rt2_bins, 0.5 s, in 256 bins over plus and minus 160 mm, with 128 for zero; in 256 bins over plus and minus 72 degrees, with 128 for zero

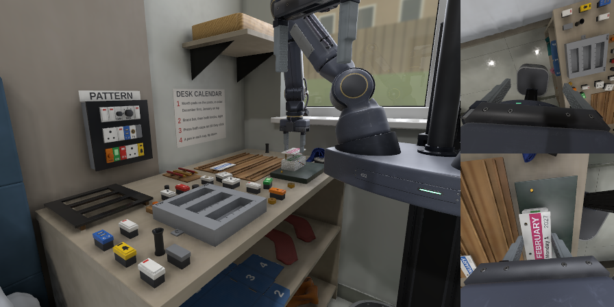R 1 -473 881, 0 0 -100, -31 95 0, 57. L 444 -34 1147, 0 0 -100, 0 -100 0, 110. Base. Camera 777 249 1093, -53 -82 -21, -84 54 -3

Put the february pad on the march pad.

0 128 128 109 128 128 129 134 128 128 128 128 128 128 0 128 128 128
